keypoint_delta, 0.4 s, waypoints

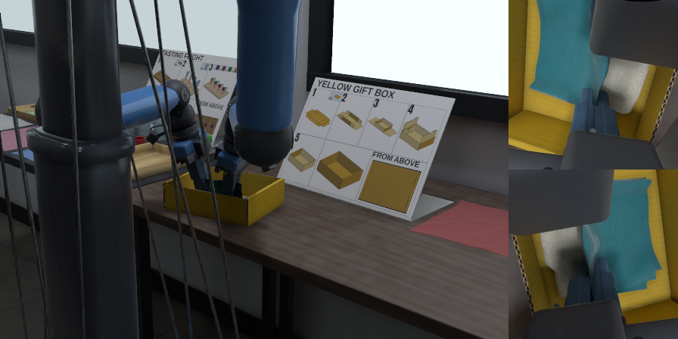R -55 499 1482, -17 92 36, 48 -24 85, 6. L -121 493 1520, 26 96 13, -48 24 -84, 3. Base. Camera 553, 0 29 96, 100 -1 0

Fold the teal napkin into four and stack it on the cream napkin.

R499513498495501491491506484 L499512499491503482495504490 B500500500
